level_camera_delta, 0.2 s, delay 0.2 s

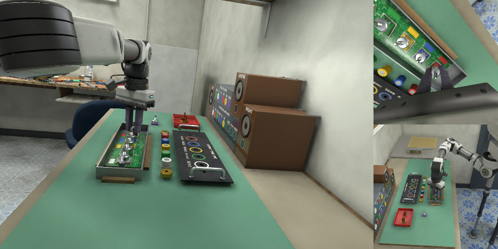R -139 221 672, 0 100 0, -89 0 45, 21. Base. Camera 272, 3 27 96, 99 -12 0

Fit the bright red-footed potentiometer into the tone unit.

R500514500500500500479 B500500500
